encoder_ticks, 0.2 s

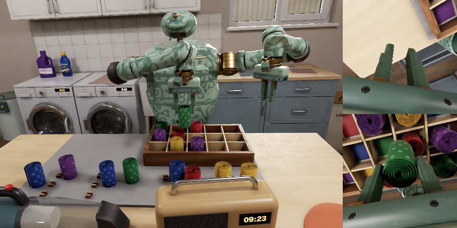R joints 105 4 -76 81 -137 134 27, 481 29 185, 0 -1 -100, 2 -100 1, 48. L joints 130 67 -101 111 153 -128 46, 433 342 212, 0 -1 -100, -69 -72 0, 20. Torso joints 276. Base. Camera 1314 63 504, -92 -9 -37, -8 100 -4
3243,2092,1188,2965,490,3573,2356,48,3533,2813,905,3308,3789,595,2575,20,276,0,0,2048

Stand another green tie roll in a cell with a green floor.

3218,2031,1184,2933,475,3546,2395,44,3533,2812,905,3307,3789,595,2575,20,276,0,0,2048
